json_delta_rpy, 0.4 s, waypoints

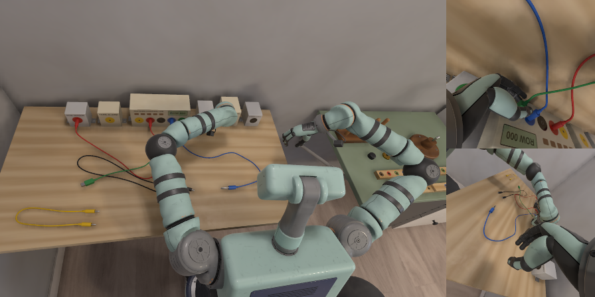R 491 -161 963, 0 1 -100, 24 97 1, 26, tips 13 20 104, 18 59 105, 4 59 105. L 662 215 843, 20 95 -24, -24 29 93, 18, tips 13 -24 104, 18 -54 105, 3 -55 105. Base. Camera 29 303 1653, 53 -24 -81, -15 -97 19

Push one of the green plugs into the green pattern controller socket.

{"right": {"position": {"x": 0.0, "y": -0.1, "z": 0.0}, "rotation": {"roll": -0.1, "pitch": 0.0, "yaw": 0.0}, "thumb": {"thumb_x": 0.0, "thumb_y": -0.5, "thumb_z": 0.1}, "index": {"index_x": -0.2, "index_y": 0.4, "index_z": 0.1}, "middle": {"middle_x": 0.0, "middle_y": -0.1, "middle_z": 0.0}}, "left": {"position": {"x": 0.2, "y": 0.0, "z": -0.1}, "grip": 0.10, "thumb": {"thumb_x": 0.1, "thumb_y": -6.9, "thumb_z": 0.0}, "index": {"index_x": 0.0, "index_y": 8.5, "index_z": 0.0}, "middle": {"middle_x": 0.0, "middle_y": -0.2, "middle_z": 0.1}}}
